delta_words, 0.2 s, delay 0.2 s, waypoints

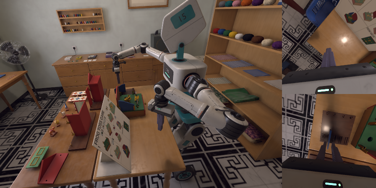R -258 619 1241, 0 100 0, 20 0 -98, 22. L 83 565 537, 0 100 0, -85 0 53, 0. Base. Camera 759, -2 53 85, 100 5 0

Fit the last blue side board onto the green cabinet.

R down 26 tipaway 0 L right 0 tipaway 0 B500500500
